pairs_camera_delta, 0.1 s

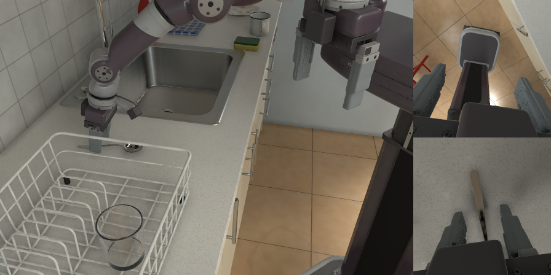R -277 9 991, -22 76 61, 14 -59 79, 47. L 181 -80 580, 1 81 59, -53 -50 69, 94. Camera 616, 0 -81 -59

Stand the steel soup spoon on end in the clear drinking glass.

R: position x=-1 y=+4 z=+2 | L: position x=+0 y=+0 z=+0 rotation rx=+0.0 ry=+0.0 rz=+0.1
